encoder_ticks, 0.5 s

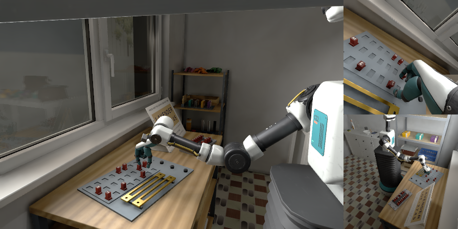R joints 48 -4 65 -17 -74 23, 678 -229 77, -1 0 -100, 93 -36 -1, 22, tips 15 21 125, 15 73 126, 6 43 74, -10 40 66, -22 39 60. Torso joints 287. Base. Camera 346 625 544, 22 -94 -25, -97 -24 2
2594,1999,2784,1851,1204,2305,22,15,21,125,15,73,126,6,43,74,-10,40,66,-22,39,60,287,0,0,2048

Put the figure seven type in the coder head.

2592,1992,2750,1841,1239,2321,22,15,21,125,15,73,126,6,43,74,-10,40,65,-21,39,60,287,0,0,2048
